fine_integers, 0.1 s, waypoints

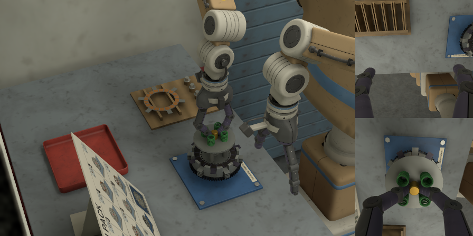R 366 -84 144, 0 0 -100, -100 0 0, 11, tips 0 -14 145, 0 14 146. L 347 172 249, 0 0 -100, 0 -100 0, 126, tips 0 75 146, 0 -74 147. Base. Camera 862 920 1128, -28 -71 -64, -92 39 -3
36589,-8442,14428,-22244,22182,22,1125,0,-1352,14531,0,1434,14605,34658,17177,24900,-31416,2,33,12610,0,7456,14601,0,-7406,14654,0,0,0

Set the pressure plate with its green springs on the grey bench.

37010,-15137,14428,-22254,22180,58,0,0,682,13564,0,-1500,12969,34687,17149,24954,-31407,1,14,12610,0,7457,14601,0,-7407,14654,1,3,5
